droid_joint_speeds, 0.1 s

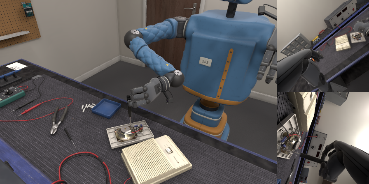R joints 97 24 -107 101 1 -99 40, 655 -189 138, 52 -82 -25, 84 45 29, 0, tips 17 35 107, 25 55 109, 6 45 64, -14 43 56. L joints 115 51 -67 125 85 -103 71, 439 202 280, 0 0 -100, -100 0 0, 96, tips 17 13 122, 29 -106 123, 6 -107 125, -18 -107 121. Torso joints 328. Camera 1105 159 548, -69 -46 -55, -55 83 0

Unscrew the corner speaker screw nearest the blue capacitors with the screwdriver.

[0.08, 0.40, -0.13, 0.38, -0.32, 0.64, 0.04, 1.00, 0.000, 0.000, 0.000, 0.000, 0.000, 0.000, 0.000, 0.000, 0.000, 0.000, 0.000, 0.000, 0.00, 0.00, 0.00, 0.00, 0.00, 0.00, 0.00, 0.00, 0.000, 0.000, 0.000, 0.000, 0.000, 0.000, 0.000, 0.000, 0.000, 0.000, 0.000, 0.000, 0.000]
